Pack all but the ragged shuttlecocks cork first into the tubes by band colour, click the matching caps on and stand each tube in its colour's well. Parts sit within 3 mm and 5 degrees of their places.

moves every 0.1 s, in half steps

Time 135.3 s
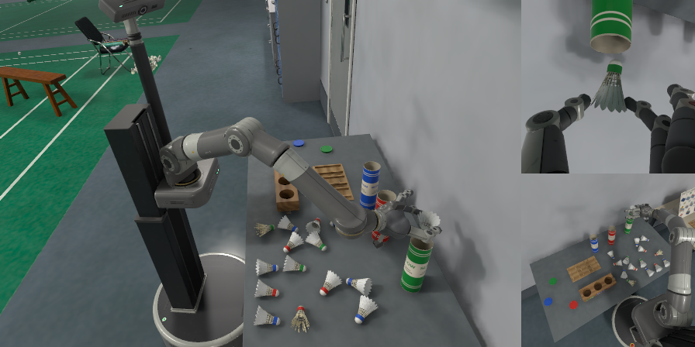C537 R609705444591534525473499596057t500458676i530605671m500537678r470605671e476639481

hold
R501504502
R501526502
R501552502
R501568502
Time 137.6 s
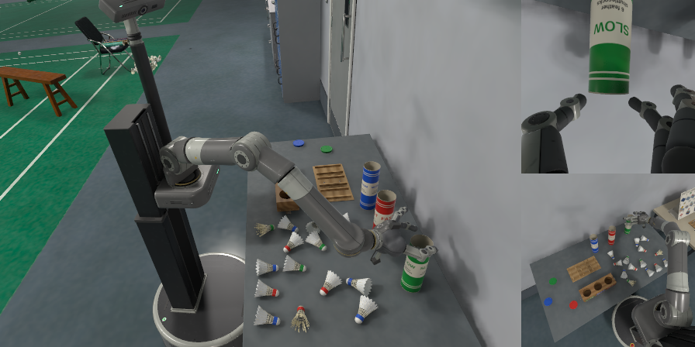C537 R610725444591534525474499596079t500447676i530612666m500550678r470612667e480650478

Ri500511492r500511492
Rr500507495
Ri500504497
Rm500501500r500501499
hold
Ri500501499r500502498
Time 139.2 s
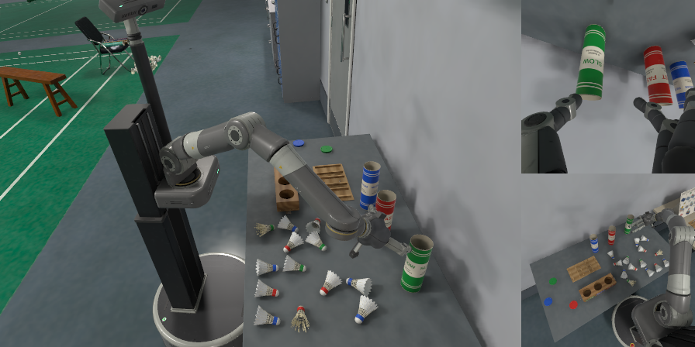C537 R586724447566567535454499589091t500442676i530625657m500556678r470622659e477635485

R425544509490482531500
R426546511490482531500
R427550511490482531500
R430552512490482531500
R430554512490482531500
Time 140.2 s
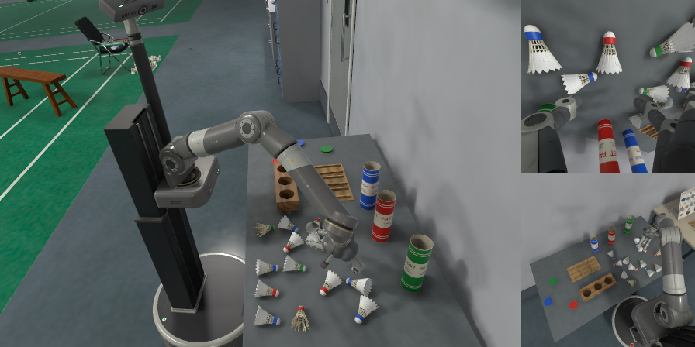C537 R547754452508595529431484571091t500442676i530625657m500556678r470622659e485638496

R471564508490486527500
R487554505492490520500
R496534501496492512500
R499516503
hold
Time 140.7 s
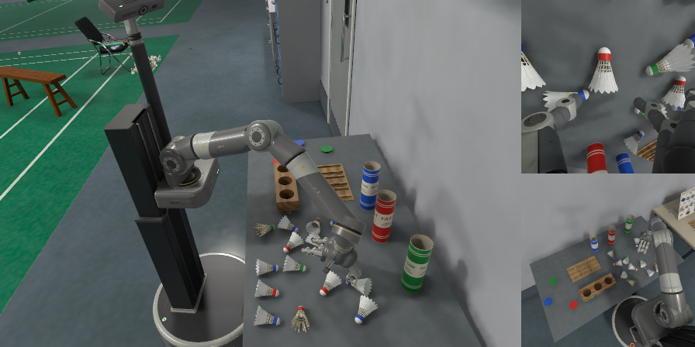C537 R544764452494597525429478567091t500442676i530625657m500556678r470622659e490648498

hold
hold
hold
R500528500t500508500m500492500r500502498
R500556500t500512500m500488500
R500560500t500512500m500488500
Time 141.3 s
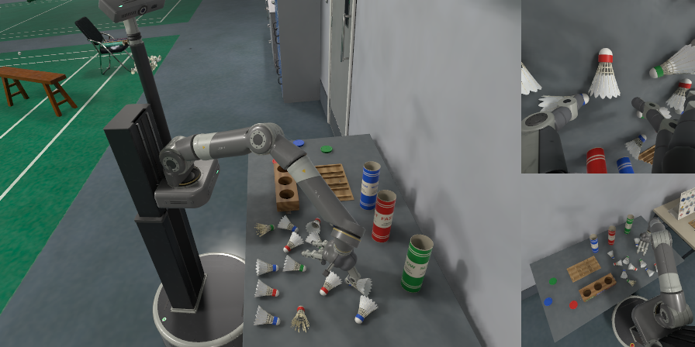C537 R544771452494597525429478567080t500447676i530625657m500550678r470622660e491652497

R500544500t500511500m500488500r500503497e503524490
R500522500t500511500m500488500
Rt500512500m500488500
Rt500502500m500497500
Rt500502499i500494505m500494498r500501499
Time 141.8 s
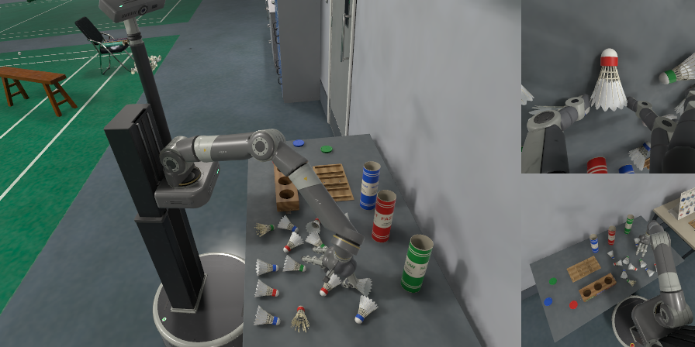C537 R544776452494597525429478567058t500458676i530625657m500540679r470621660e492656496

Ri500493506m500493498r500498502
Rt500505499i500492506m500491498r500496503
Ri500492506m500493499r500496503
Ri500492506
Ri500493505r500495504
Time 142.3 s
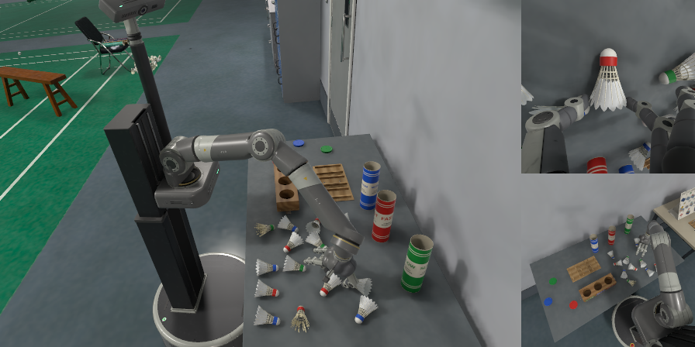C537 R544777452494597525429478567058t500457676i530614666m500538678r470616664e492656496

Ri500493505r500495504
R500496500
R500468500501500497500i500496502r500500499
R501436502506500494500
R509412507514500487500
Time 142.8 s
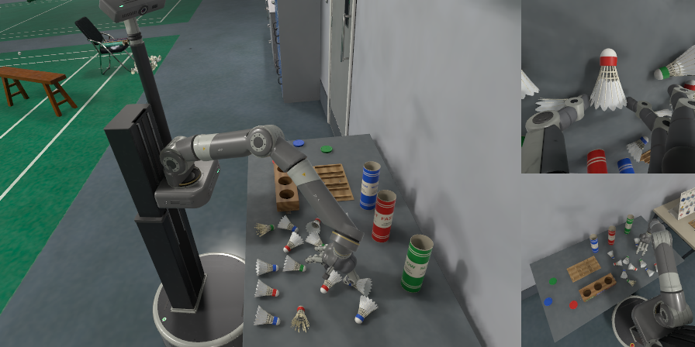C537 R544769453497596527428479566058t500457676i530605671m500539678r470610669e490650496

R516408516521500482500
R530410526524498479500
R537414534527498476500
R544418540527498476500
R546422541527498476500
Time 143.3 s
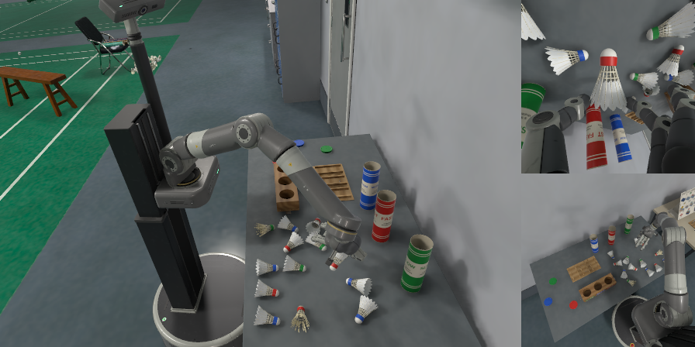C537 R553745460515587547423480561058t500457676i530605670m500539678r470608670e482638490

R550428546527500476500
R553430547527500476500
R555432549527498476500
R555434549527498476500
R556436550527498476500
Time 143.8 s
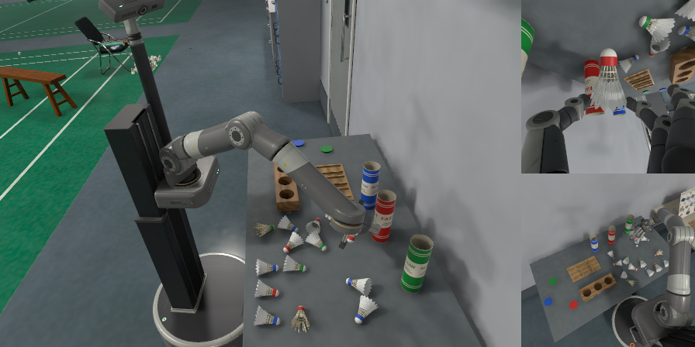C537 R568725474532568566419484556058t500457676i530605670m500539678r470608670e477635485

R558438552527500476500
R561442553527500476500
R562446555527498476500
R562448557527498476500
R565450558527500474500
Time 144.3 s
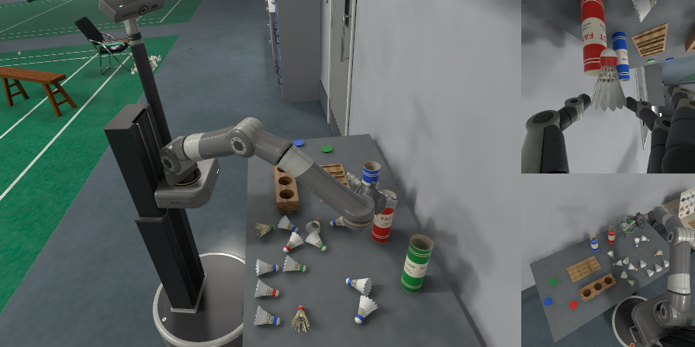C537 R584708489543541580415489551058t500457676i530605670m500539678r470608670e478640482

R565456560527500474500
R565468558526500476500
R549498544522500479500
R531524527517502483500
R515526512511502490500
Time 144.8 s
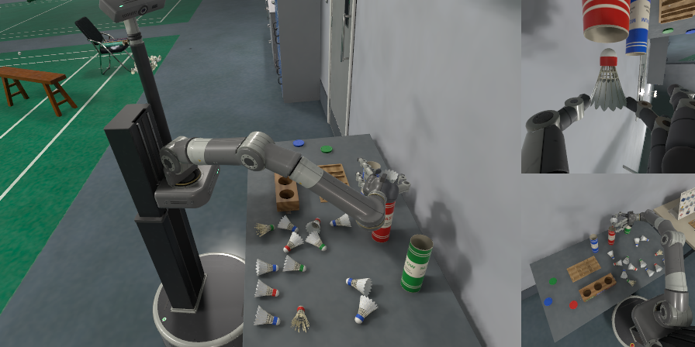C537 R599703503548514586413496549058t500457676i530605670m500539678r470608670e484654481

R506512504
hold
R501502502
hold
hold
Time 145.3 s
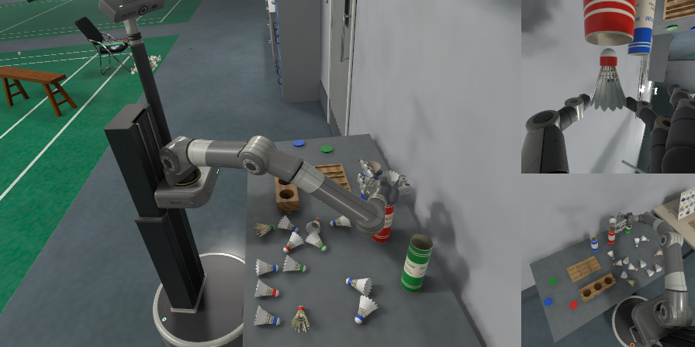C537 R600705503549512587413496549058t500457676i530605670m500539678r470608670e484656481

R498526501505500496500
R498554501506500494500
R499572498505500496500
R500568500
R498556501
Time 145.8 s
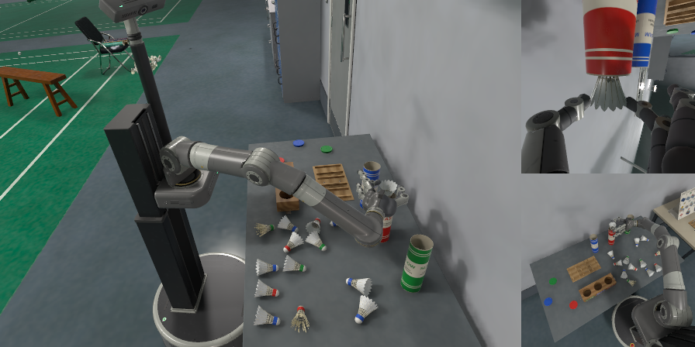C537 R600719503549507587413497549058t500457676i530605670m500539678r470608670e486668480

R500540500
R500524500
R500514500
hold
hold
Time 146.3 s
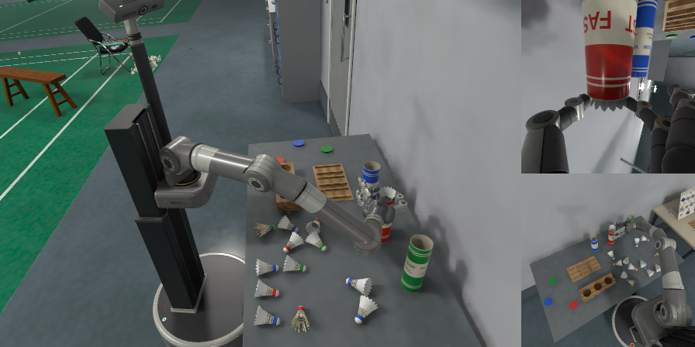C537 R600725503549507587413497549058t500457676i530605670m500539678r470608670e487673480

hold
Rt500503500m500496500r500503498
R500498500t500499500m500499500r500501500
Rt500498500m500501500
Rt500497500m500503500
Rt500496500m500504500r500499501
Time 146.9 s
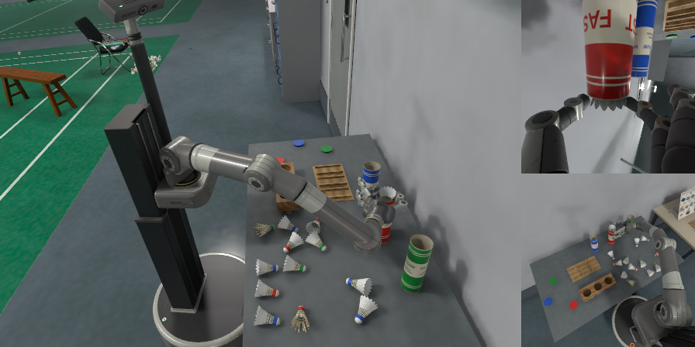C537 R600725503549507587413497549061t500456676i530605670m500540678r470608670e487673480

Rt500492500i500505497m500509500r500504497
Rt500486500i500512493m500515500r500510492
Rt500489500i500513491r500511492
Rt500492500i500512491r500512491
Rr500508493
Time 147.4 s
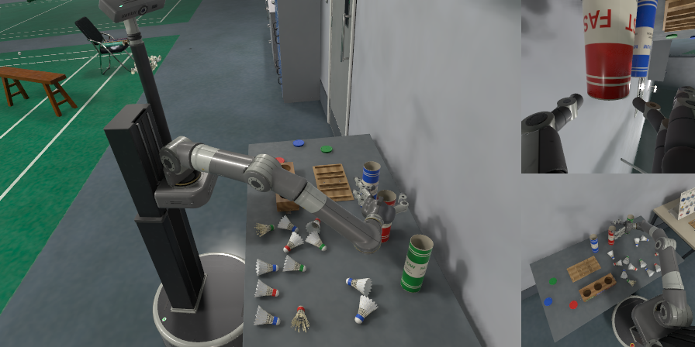C537 R600725503549507587413497549089t500443676i530617664m500555678r470620662e487673480

Ri500507494r500505496
Ri500505496r500504496
Ri500505496
hold
R500498500r500505496
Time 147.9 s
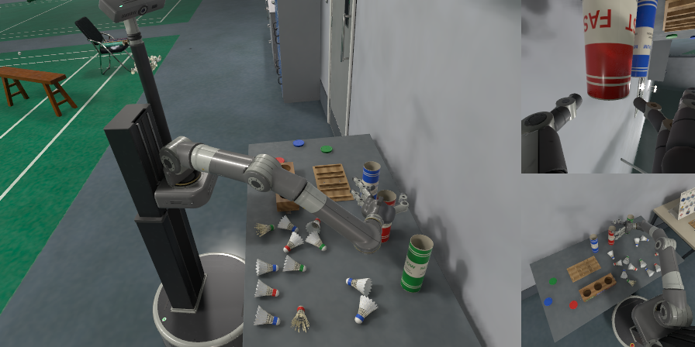C537 R600725503549507587413497549091t500442676i530623658m500556678r470621660e487673480

Ri500502498
R497484499495496498500r500503497
R495460498488488496500
R480452484481482494500
R450472467476478491500
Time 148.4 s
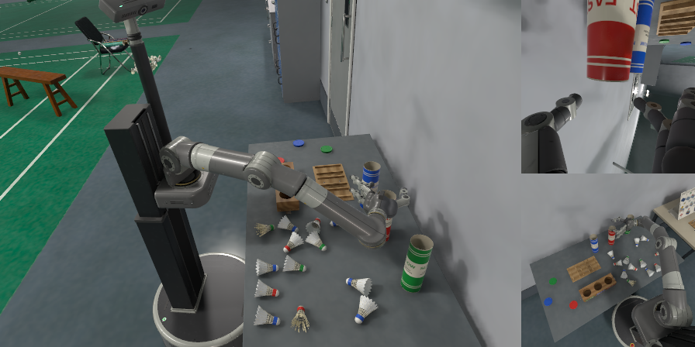C537 R597718502542513590409504542091t500442676i530623659m500556678r470625657e487670480

R433488454473476490500
R425500450474474492500
R427506454474474492500
R427512454474474492500
R424514452474474492500
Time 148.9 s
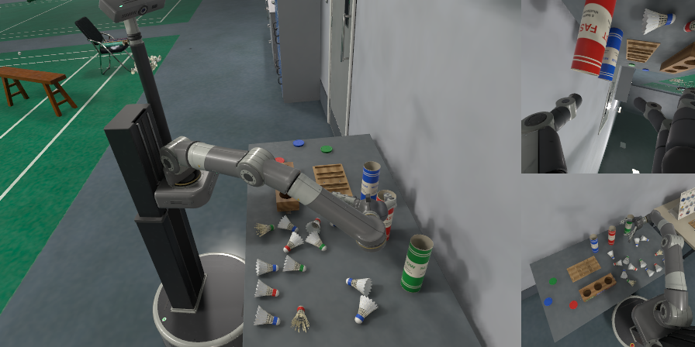C537 R578718489524534591404520518091t500442676i530623659m500556678r470625657e482663475

R427514454474474492500
R427516454474474492500e483474487
R427516454474474492500
R427516454474474492500
R427518455474474492500
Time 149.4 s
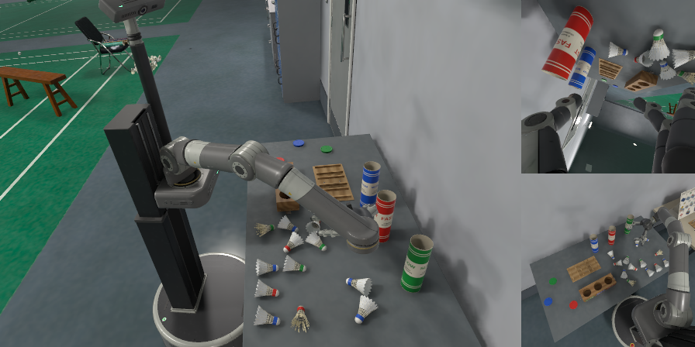C537 R557723475507554584405529489091t500442676i530623659m500556678r470625657e478654473

R427520455474474492500
R427520455474474492500
R427518455471476491500
R427520455471476491500
R425520456472474493500
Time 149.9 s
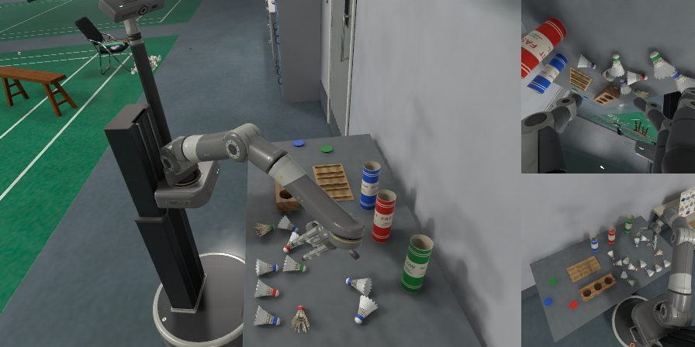C537 R537729462496573568414532461091t500442676i530623659m500556678r470625657e475640478

R427522455472474493500
R430522457472476493500
R428522457472476493500
R428524457472476493500
R428524457472476493500
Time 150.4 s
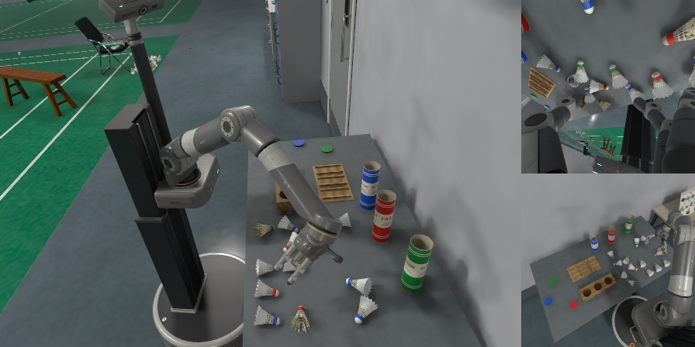C537 R517736449489588546428525435091t500442676i530623659m500556678r470625657e472628486

R428524457472476493500e483456529
R430526457471476491500
R430528457471476491500
R429528459472476493500
R429528459472476493500
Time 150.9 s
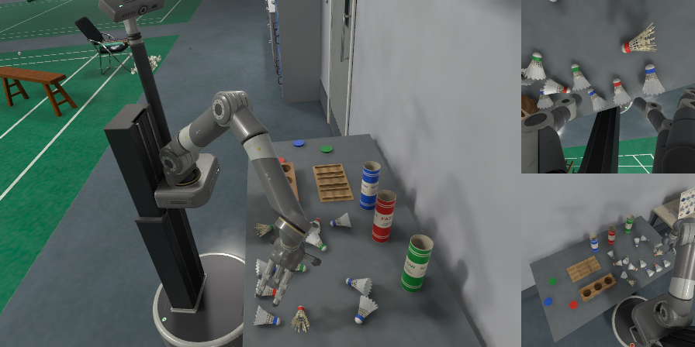C537 R497744437489597521448512416091t500442676i530623659m500556678r470625657e467618492

R428530457471476491500
R430534459471478491500
R431536460471478491500e484482508
R433540460471476491500e485490501
R434544462471476491500
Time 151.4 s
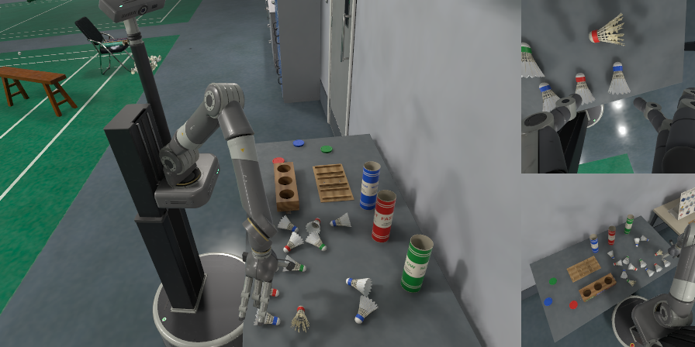C537 R478753424497600494469493405091t500441676i530623659m500556678r470625657e462612494

R447548470474480492500
R466550482478484493500
R487542494485490495500
R497522499492496496500
R501508502496498499500
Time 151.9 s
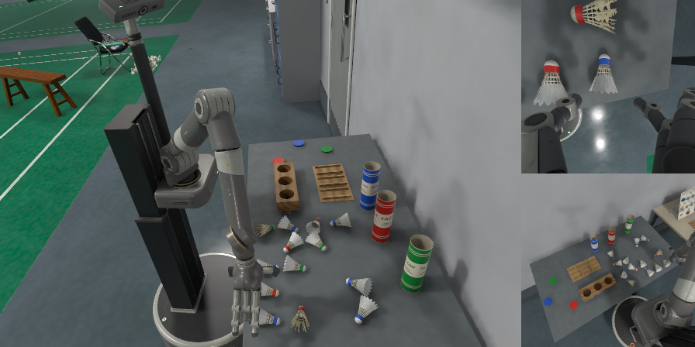C537 R470764419504597478482479404091t500441676i530623659m500556678r470625657e456613485

hold
hold
hold
R499528498501500497500t500508500i500502498m500492500
R501556497t500511500m500489500
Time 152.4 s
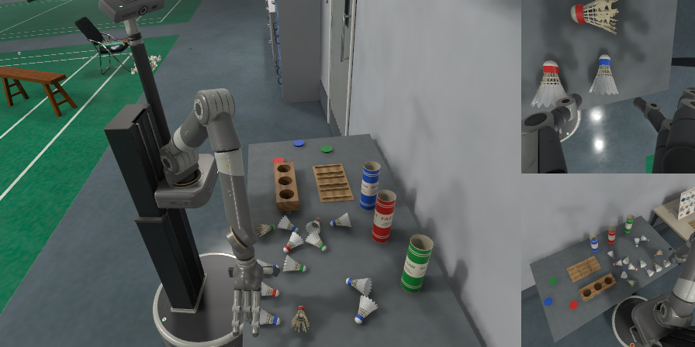C537 R470767420504597477482478404089t500442676i530623659m500555678r470625657e456614483

R501560497m500488500
R502544499t500511500m500488500
R501522502t500511500m500488500
Rt500512500m500488500
Rt500508500m500494500
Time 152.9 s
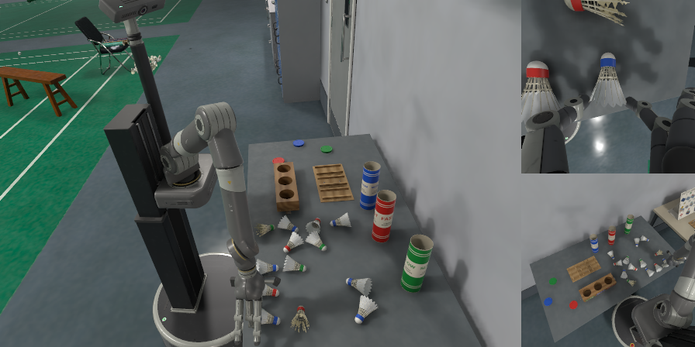C537 R470777419505597478482479404059t500457676i530622660m500539679r470625657e456620476

R501500502t500502499i500502498m500495498r500498502
Rt500502499i500498501m500493498r500493506
Ri500496503m500492498r500493506
Ri500496503r500492506
Ri500498501r500492506
